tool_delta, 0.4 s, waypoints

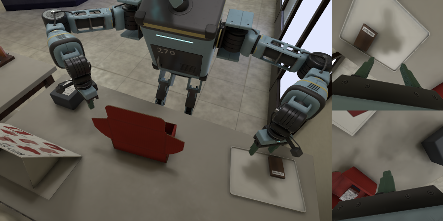R -301 643 573, -1 100 0, -68 -1 73, 0. L 403 663 381, 0 100 1, -99 0 -17, 73. Base. Camera 778, 3 76 65, 100 -4 0

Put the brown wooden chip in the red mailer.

R500500500500500500501 L531413509500501528500 B500500500
